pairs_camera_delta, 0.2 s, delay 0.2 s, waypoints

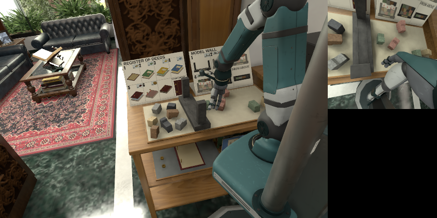R 244 -9 957, -26 95 17, 48 -2 88, 93, tips 15 -7 124, 24 101 126, 7 101 126. Base. Camera 733, -11 -80 -59

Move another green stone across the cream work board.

position x=+81 y=+1 z=+1 rotation rx=-9.5 ry=+35.6 rz=+22.8 grip=-1 thumb thumb_x=+0 thumb_y=-1 thumb_z=+0 index index_x=+0 index_y=+0 index_z=+0 middle middle_x=+0 middle_y=+0 middle_z=+0 | base forward=+1 left=+0 turn_left=+0.0
